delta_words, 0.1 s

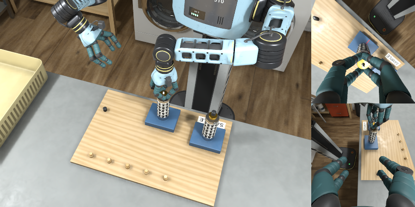R -164 863 855, 63 75 -20, -30 0 -95, 71, tips 19 -44 131, 19 44 131, -19 44 131, -19 -44 131. L 31 930 728, 0 100 -1, 94 0 35, 0, tips 19 3 130, 19 -6 131, -19 -6 130, -19 8 130. Camera 1111, 0 81 59, 100 0 0

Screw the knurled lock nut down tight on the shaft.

R right 0 open 1t500500500i500500500m500500500r500500500 L right 0 ccw 6 open 6t499512501i500492499m500492501r500507500
